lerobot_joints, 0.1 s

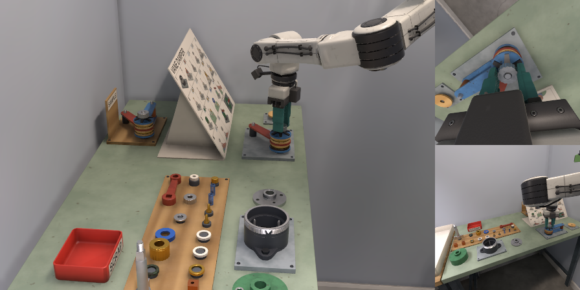R joints -78 83 107 108 -78 -76 155, 696 157 952, 0 0 -100, 13 99 0, 33. Torso joints 515. Base. Camera 326 1599 1603, 33 -84 -44, -93 -36 0
{"j1.pos": -77.8, "j2.pos": 83.2, "j3.pos": 106.7, "j4.pos": 107.9, "j5.pos": -77.9, "j6.pos": -76.3, "j7.pos": 154.7, "grip.pos": 35, "t1.pos": 514.8, "forward.pos": 0.0, "left.pos": 0.0, "turn_left.pos": 0.0}

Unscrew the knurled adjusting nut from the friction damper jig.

{"j1.pos": -78.2, "j2.pos": 81.8, "j3.pos": 105.6, "j4.pos": 107.9, "j5.pos": -77.0, "j6.pos": -77.9, "j7.pos": 140.0, "grip.pos": 1, "t1.pos": 514.7, "forward.pos": 0.0, "left.pos": 0.0, "turn_left.pos": 0.0}
